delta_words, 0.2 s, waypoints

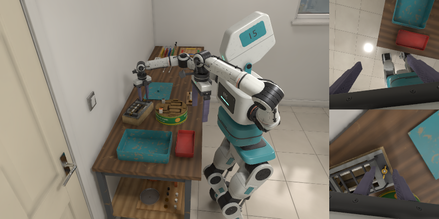R -186 933 1600, 0 100 0, 80 0 60, 48. L 143 638 961, 0 100 0, -22 0 98, 128. Base. Camera 1025, -2 54 84, 100 3 0

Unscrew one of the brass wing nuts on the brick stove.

R right 1 away 1 tipaway 0 L right 0 B500500500
